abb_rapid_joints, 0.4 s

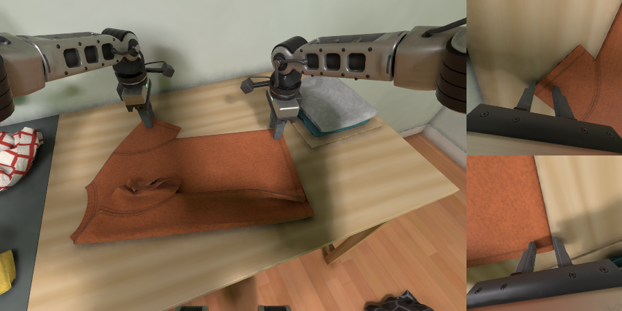R joints 87 15 -113 59 -79 68 -56, 556 -116 817, 0 0 -100, 99 13 0, 34. L joints 84 20 -112 40 -74 71 -65, 599 239 816, 0 0 -100, -99 -13 0, 34. Torso joints 396. Base. Head 0 52. Camera 115 0 1263, 62 0 -79, 0 -100 0
T_ROB_R: MoveAbsJ [87.3,15.0,-113.2,58.5,-79.4,68.1,-55.7], vmax, fine, tool0;
T_ROB_R: g_MoveTo 33.6;
T_ROB_L: MoveAbsJ [84.4,20.0,-112.0,39.6,-74.2,71.0,-64.6], vmax, fine, tool0;
T_ROB_L: g_MoveTo 34.3;
Set_torso [396.4];
Set_base [0.0,0.0,0.0];
Set_head [-0.1,51.9];

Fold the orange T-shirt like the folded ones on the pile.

T_ROB_R: MoveAbsJ [86.5,14.7,-113.3,57.8,-79.6,67.6,-56.0], vmax, fine, tool0;
T_ROB_L: MoveAbsJ [83.8,19.5,-111.9,38.5,-74.2,70.8,-65.1], vmax, fine, tool0;
